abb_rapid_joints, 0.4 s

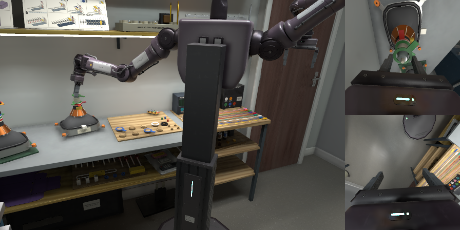R joints 27 134 -5 135 -77 46 139, 286 -360 506, 0 0 -100, 19 98 0, 110. L joints -7 48 83 52 -17 -91 71, 71 852 248, -20 17 -96, -66 -75 0, 52. Torso joints 900. Base. Camera -1006 -219 661, 87 34 -36, 38 -93 3
T_ROB_R: MoveAbsJ [27.1,134.3,-4.7,134.8,-76.7,46.3,138.8], vmax, fine, tool0;
T_ROB_R: g_MoveTo 110.0;
T_ROB_L: MoveAbsJ [-6.8,48.5,82.6,51.8,-17.0,-90.5,71.3], vmax, fine, tool0;
T_ROB_L: g_MoveTo 51.8;
Set_torso [899.9];
Set_base [0.0,0.0,0.0];

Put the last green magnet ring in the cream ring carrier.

T_ROB_R: MoveAbsJ [27.0,134.3,-4.7,134.8,-76.7,46.3,138.8], vmax, fine, tool0;
T_ROB_L: MoveAbsJ [-4.1,53.1,87.8,43.5,-17.4,-91.5,67.7], vmax, fine, tool0;
T_ROB_L: g_MoveTo 41.7;
Set_base [0.1,-0.2,0.0];
